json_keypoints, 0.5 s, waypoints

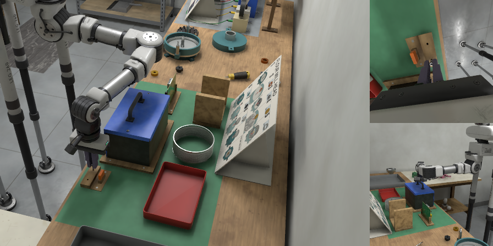R 591 -285 47, 0 0 -100, -97 -22 0, 8. Base. Camera 1191 -964 967, -30 71 -64, 90 44 7
{"arm": {"points": [591.3, -284.7, 166.7, 605.0, -282.1, 46.7, 577.7, -288.4, 46.7]}, "base": [0.0, 0.0, 0.000]}

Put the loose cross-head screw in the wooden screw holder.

{"arm": {"points": [591.1, -284.2, 158.7, 601.1, -283.0, 38.7, 581.7, -287.5, 38.7]}, "base": [-0.4, 0.0, 0.000]}
